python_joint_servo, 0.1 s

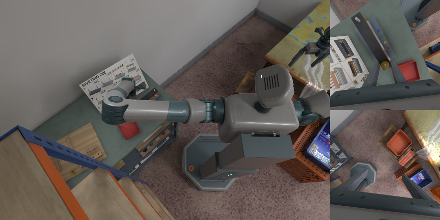R joints -13 137 4 121 -52 59 -153, 452 -414 314, 0 0 -100, 0 -100 0, 128. L joints 30 120 -67 119 100 -50 -65, 252 650 125, 0 -1 -100, -92 -40 1, 41. Torso joints 754. Base. Camera -306 398 1253, 42 4 -91, 3 -100 -3
right.servo_j([-0.226, 2.397, 0.071, 2.106, -0.908, 1.026, -2.667])
right.gripper.move(0.128)
left.servo_j([0.525, 2.087, -1.168, 2.079, 1.750, -0.878, -1.134])
left.gripper.move(0.041)
torso.move(0.754)
base.move(0.000, 0.000, 0.000)

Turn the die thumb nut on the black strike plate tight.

right.servo_j([-0.228, 2.397, 0.070, 2.107, -0.909, 1.024, -2.667])
left.servo_j([0.475, 2.098, -1.149, 2.085, 1.753, -0.842, -0.513])
torso.move(0.755)
